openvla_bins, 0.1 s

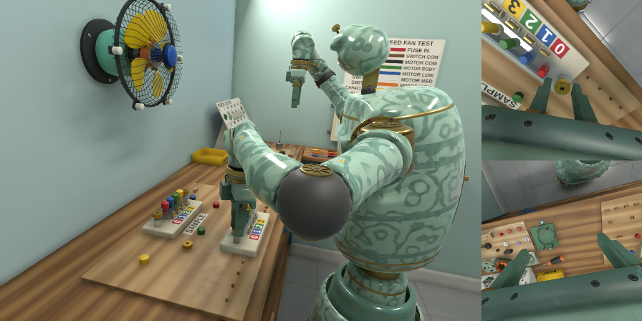R 207 -216 1090, -6 95 29, -26 27 -93, 110. L -8 157 688, -7 95 30, 23 31 -92, 33. Base. Camera 426, 6 -95 -30

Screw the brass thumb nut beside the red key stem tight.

128 128 128 128 128 128 255 128 128 128 128 124 127 77 128 128 128
